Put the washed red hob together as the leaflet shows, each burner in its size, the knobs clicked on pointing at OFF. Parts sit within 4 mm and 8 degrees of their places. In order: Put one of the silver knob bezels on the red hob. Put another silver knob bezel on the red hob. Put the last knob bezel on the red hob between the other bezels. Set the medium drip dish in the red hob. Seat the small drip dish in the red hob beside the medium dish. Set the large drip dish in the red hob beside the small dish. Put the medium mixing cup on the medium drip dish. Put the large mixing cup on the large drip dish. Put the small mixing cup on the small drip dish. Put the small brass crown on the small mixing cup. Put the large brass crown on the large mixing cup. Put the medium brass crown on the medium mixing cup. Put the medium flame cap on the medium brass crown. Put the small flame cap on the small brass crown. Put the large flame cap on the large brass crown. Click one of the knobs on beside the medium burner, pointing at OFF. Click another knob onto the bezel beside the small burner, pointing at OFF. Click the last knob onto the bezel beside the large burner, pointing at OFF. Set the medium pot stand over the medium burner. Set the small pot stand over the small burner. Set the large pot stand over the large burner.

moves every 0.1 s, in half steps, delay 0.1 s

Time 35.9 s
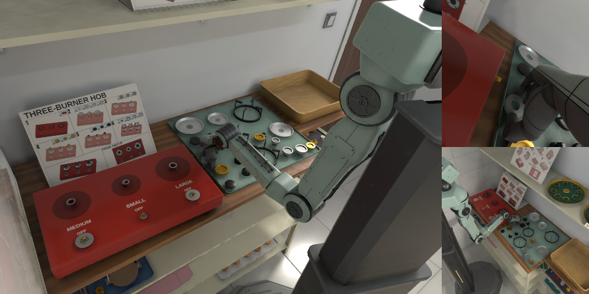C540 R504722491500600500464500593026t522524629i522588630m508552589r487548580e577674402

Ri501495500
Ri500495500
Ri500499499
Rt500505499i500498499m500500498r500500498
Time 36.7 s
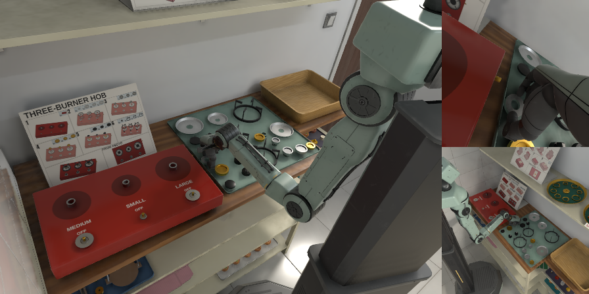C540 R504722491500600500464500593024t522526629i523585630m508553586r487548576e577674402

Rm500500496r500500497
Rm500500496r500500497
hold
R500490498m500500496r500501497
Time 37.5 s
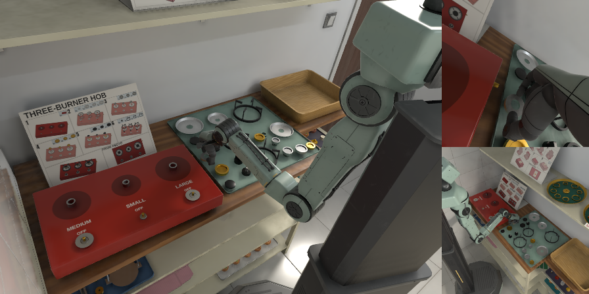C540 R503714489500600500465500594024t522526629i522585631m508553577r487550569e577674402

R467432440
R458446426r499502499
R451468417498498498500
R449482411
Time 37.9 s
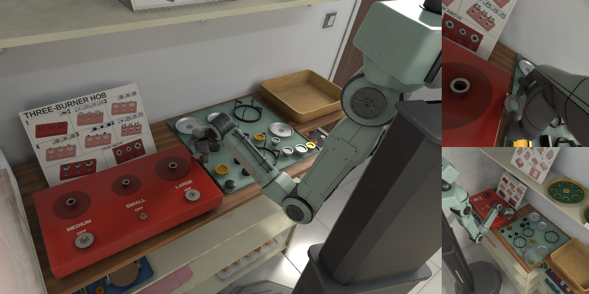C540 R495701475500600501464499593024t522526629i522585631m508554576r486551567e576674401

R449486409498496500500
R447488407
R447488407
R449486409498498500500
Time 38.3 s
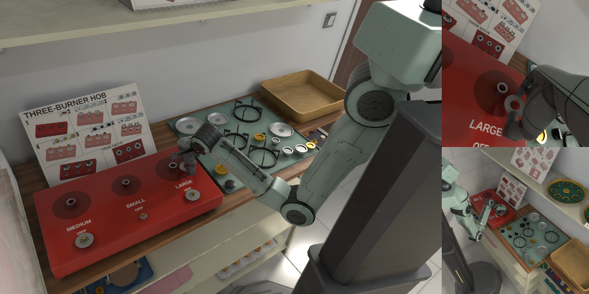C540 R483698454500600501462499593024t522526629i522585631m508554576r486552567e573674398

R449488409498496500500
R447488409
R447486409498498500500
R449488407498498500500
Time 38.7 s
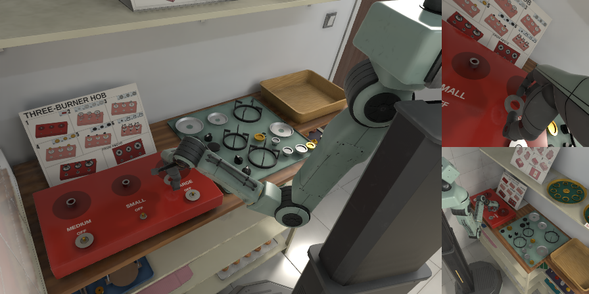C540 R472695434500600501461500592024t522526629i522585631m508554576r486552567e567673396

R449488409
R451486413498496500500
R456488420
R462490434
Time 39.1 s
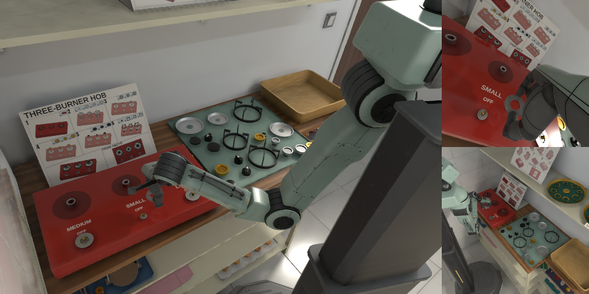C540 R461692414500600500459500591024t522526629i522585631m508554576r486552567e557670392

R471492449
R482494467500498500500
R493498486
hold
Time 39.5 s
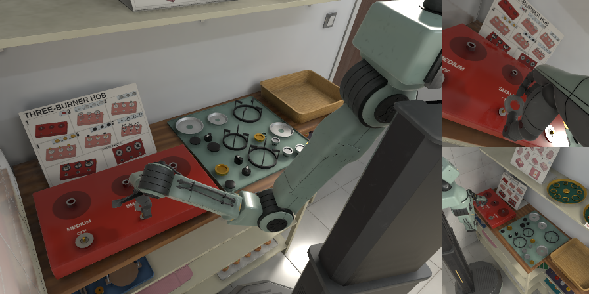C540 R455690404500600501458499591024t522526629i522585631m508554576r486552567e550668388

R500500502498500500500
hold
hold
R500522498
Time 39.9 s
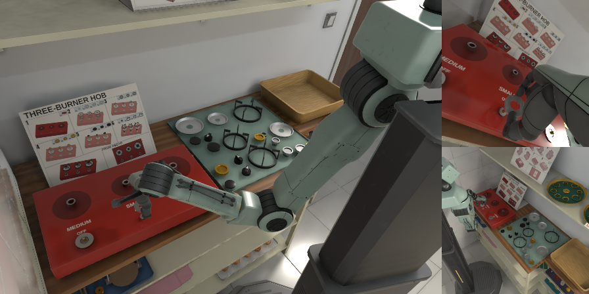C540 R455691404500600500458500591024t522526629i522585631m508554576r486552567e550668388

R500544498
R500550498
R500548498
R500536500
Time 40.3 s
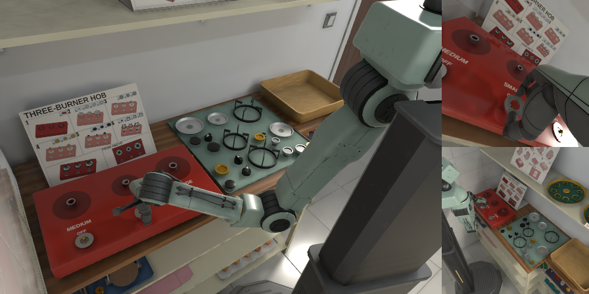C540 R455699403501600500458500591024t522526629i522585631m508554576r486552567e552669388

R500522500
R500512500
R500508500
hold
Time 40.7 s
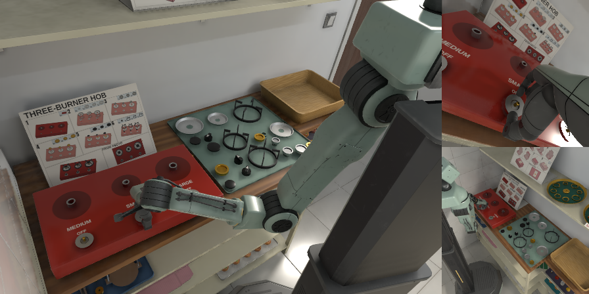C540 R455704403500600500458500591024t522526629i522585631m508554576r486552567e554669388

hold
Rt500505498i501495498
R500498500t500502500i500498500
Rt500499500i500501500
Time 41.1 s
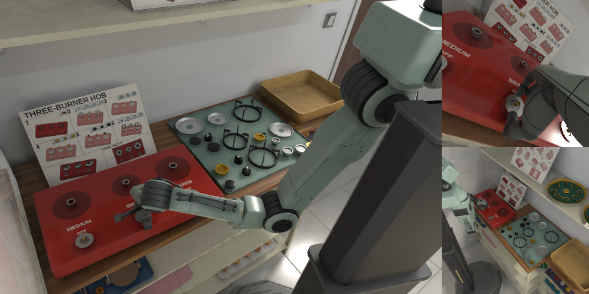C540 R455705403500600500458500591024t522526629i522585631m508554576r486552567e554669388

hold
Rt500498500i500502500
R500496500t500497500i500504500m500499504r500498504
R500482500t499495503i499506503m500500507r500499506
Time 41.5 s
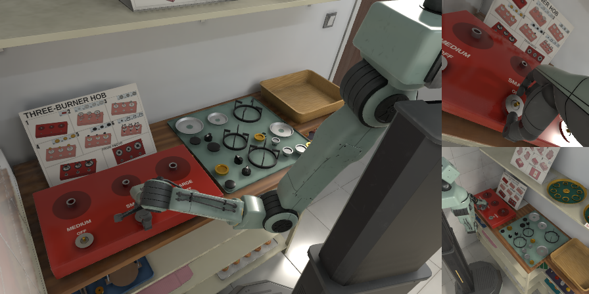C540 R455704403500600500458500591026t522525629i522587631m508554576r486552567e554669388

R500466500m500500507r501499506
R500458500i499502502m500500507r501499507
R500460500m500499506r500499506
R502476500m500499505r500498505
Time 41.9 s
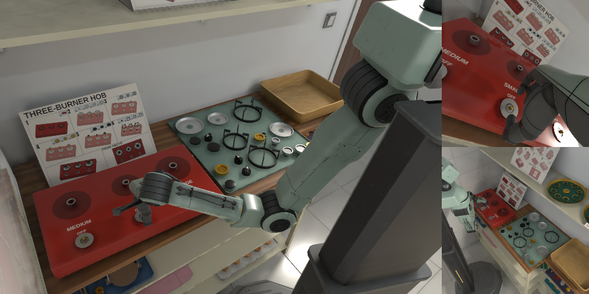C540 R455697403500600500458500591033t521520632i521592634m508553585r487549576e552669388

Rm500500503r500499503
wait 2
Rt500500501i500501502m500500501
Rt501494508i501509510m499501514
Rt503483515i503521516m498515539
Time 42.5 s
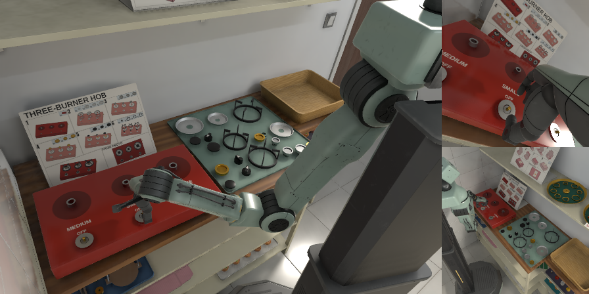C540 R455695403500600500458500591033t521520632i521592634m508553590r487548580e551668388

Rt500473514i507528512m499551555
Rt499475508i507519506m501567544
Ri506507501m502555520
Rt498492499i504504500m502530503
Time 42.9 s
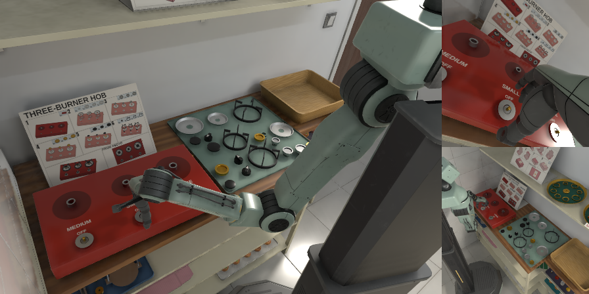C540 R455695403500600500458500591095t522494649i527621650m506596647r487548580e551668388

Rt498497499
hold
R500498502t499502501i500499501m500499500
R507488510t499500500i499500500m500499500
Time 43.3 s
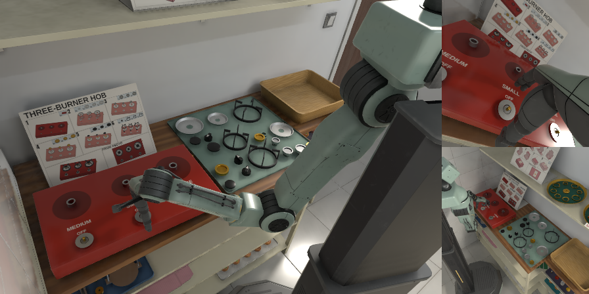C540 R455695403500600500458500591115t520487648i531625649m508625650r487548580e551668388

R517478519i500499500
R534482536500502500500i500501500m500501500
R551494553500504500500
R564502567500506500500
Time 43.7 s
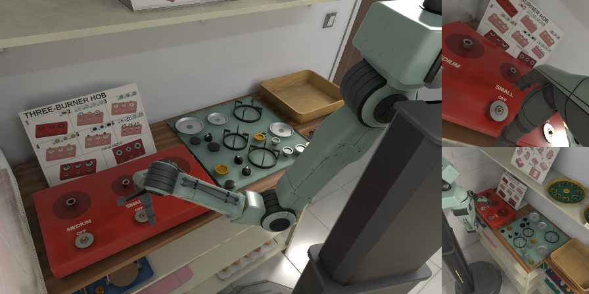C540 R459692408500600500459500591115t519487648i530621651m508624650r487548580e554669389

R570504574502506500500
R570504576502506500500
R570504576
R570504576500506498500
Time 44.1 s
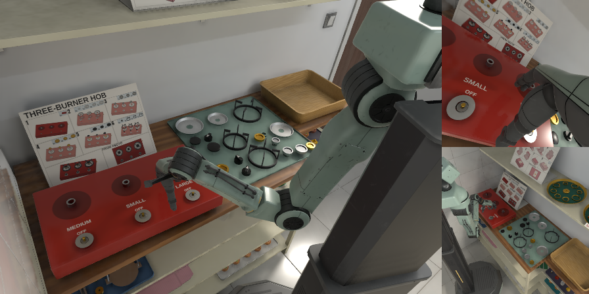C540 R474692424500600500462500593115t519487648i531624649m508625650r487548580e567673393

R570504576
R570506576502506500500
R570506576502506500500
R570506576502506500500
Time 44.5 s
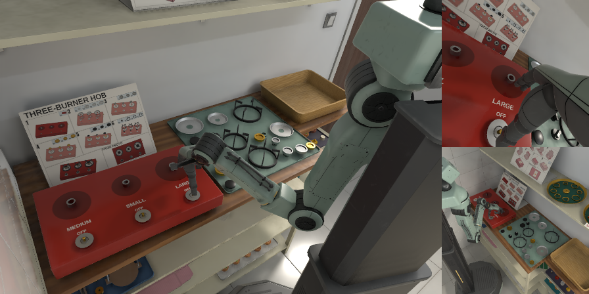C540 R490693441500600499466501594115t519487648i531624649m508625650r487548580e579674394

R570506576502506500500
R570506576502506500500
R570506576502506500500
R570506576502506498500
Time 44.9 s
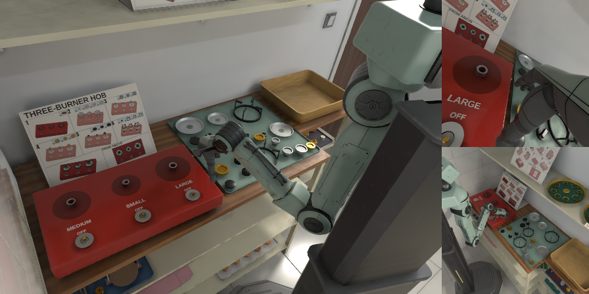C540 R506695458500600499470501595115t519487648i531624649m508625650r487548580e586675392

R570506576502506498500
R570508576502506500500
R570506578504506500500
R570506578504506500500
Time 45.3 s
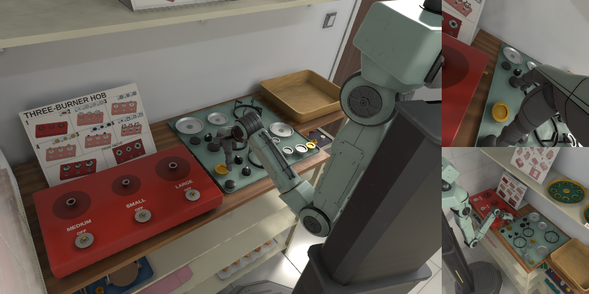C540 R522696475500600499474501596115t519487648i531624649m508625650r487548580e588675391

R568506576502506498500
R568506576502506498500t501500500
R568506578502506500500
R570506578502506500500
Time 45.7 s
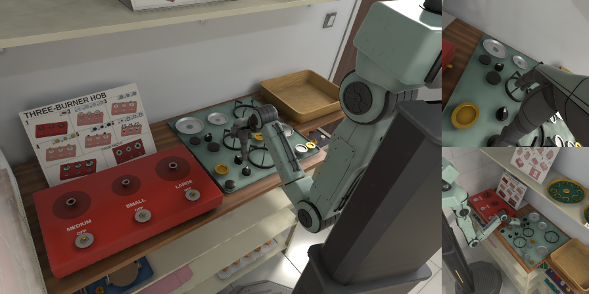C540 R537697492500600500478500597115t519487648i531624649m508625650r487548580e585675394

R570506578502506498500
R570506576502506498500
R570506576
R570506578500504500500
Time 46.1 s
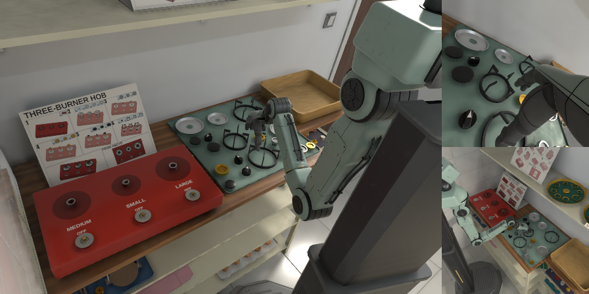C540 R553699510500600500482500598115t520487648i531624649m508625650r487548580e583674403

R570508578500506500500
R568512576502506498500
R568516574502506498500
R568518574502506498500
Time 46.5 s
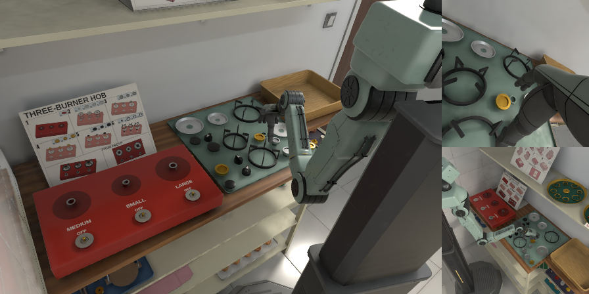C540 R569701527499600500485500599115t520487648i531624649m508625650r487548580e584672417

R568518576502506500500
R564518573502506500500
R558518565502506500500
R547514552
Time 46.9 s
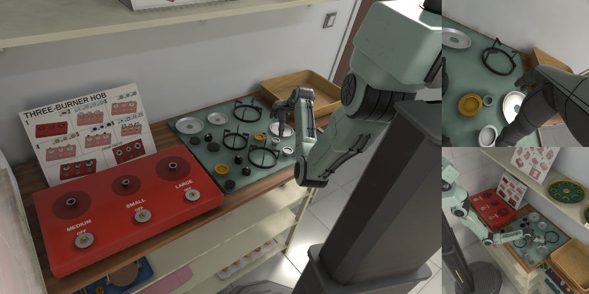C540 R584705544499600500489500599115t520487648i531624649m508625650r487548580e588667430

R534508538502502498500
R517504521502502498500
R504502508
hold
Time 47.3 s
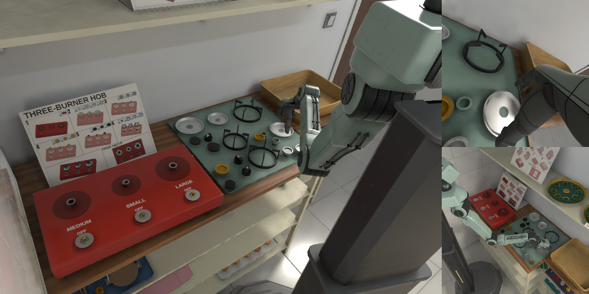C540 R593708552500600500491500600115t520487648i531624649m508625650r487548580e591664438

hold
hold
hold
R500524498
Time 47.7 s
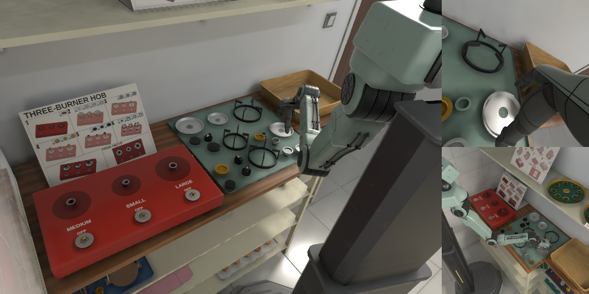C540 R593708553500600501492499600115t520487648i531624649m508625650r487548580e591664438

R500546498
R500544498
R500530500
R500520500
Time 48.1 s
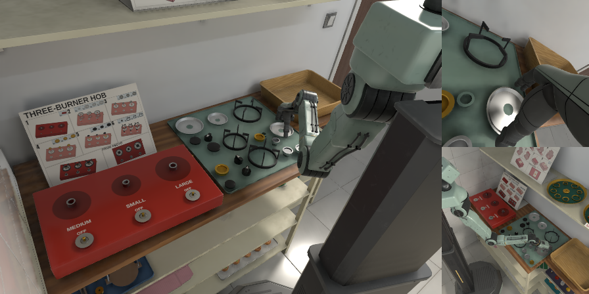C540 R593715552500600501492499600115t520487648i531624649m508625650r487548580e591664437

R500512500
R500506500
hold
hold
